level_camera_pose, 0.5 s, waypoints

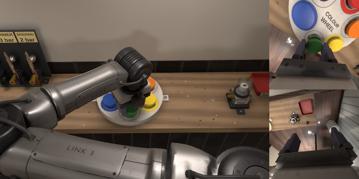R 495 327 545, 0 100 0, 100 0 4, 94. L -21 579 452, -6 99 10, 87 0 50, 48. Base. Camera 637, -1 75 66, 100 1 0
R624582386500600500600500504094 L495645363494599510587500550048 B500500500

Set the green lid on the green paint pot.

L494646364494599510587500550046
